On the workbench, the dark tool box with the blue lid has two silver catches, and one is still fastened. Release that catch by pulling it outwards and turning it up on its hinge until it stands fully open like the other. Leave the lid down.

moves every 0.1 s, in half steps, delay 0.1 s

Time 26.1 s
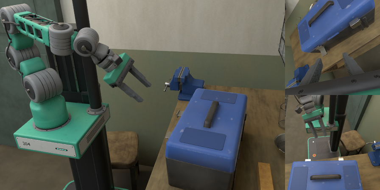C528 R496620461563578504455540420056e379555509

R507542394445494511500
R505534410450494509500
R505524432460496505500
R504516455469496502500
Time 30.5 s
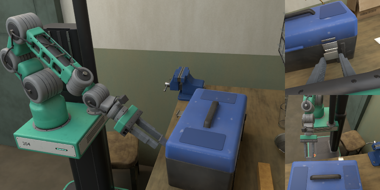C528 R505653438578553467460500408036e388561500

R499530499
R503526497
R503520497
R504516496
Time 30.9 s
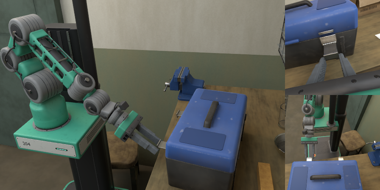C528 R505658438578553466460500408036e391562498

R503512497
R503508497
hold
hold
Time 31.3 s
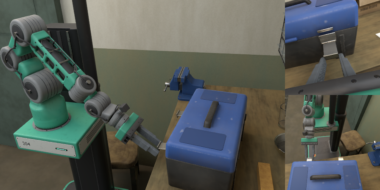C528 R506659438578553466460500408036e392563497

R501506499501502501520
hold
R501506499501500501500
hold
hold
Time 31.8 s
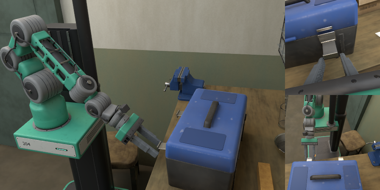C528 R506660438578553466460501409052e393563497

hold
R499498501
R486488505
R470474512501500504540
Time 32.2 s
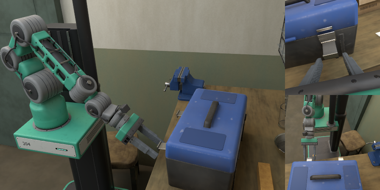C528 R505659438578553466460501408056e391562498

R451458521504500513540
R437448527508500520540
R428440529511500526540
R430440528512500527540
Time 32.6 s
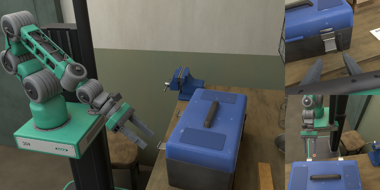C528 R493649444571564469460500408061e377560508

R443452524511500523540
R457466519509500519540
R477482511
hold
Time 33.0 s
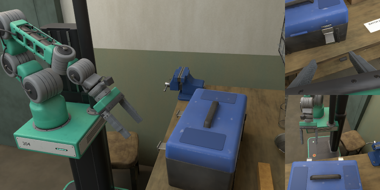C528 R484641448562573473460500408097e368560514

Re493530501
Re493530501
hold
hold
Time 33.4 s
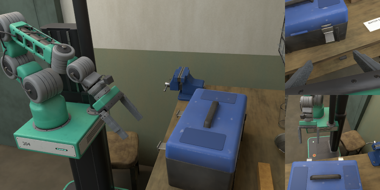C528 R483641448562574473460500408110e368562515

hold
hold
hold
hold
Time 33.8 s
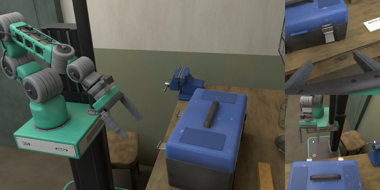C528 R484641448562574473460500408110e368562515

hold
hold
hold
hold
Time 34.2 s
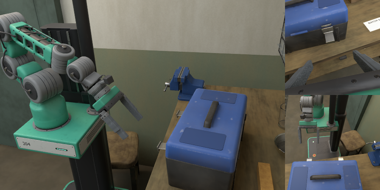C528 R484641448562574473460500408110e368562515

done
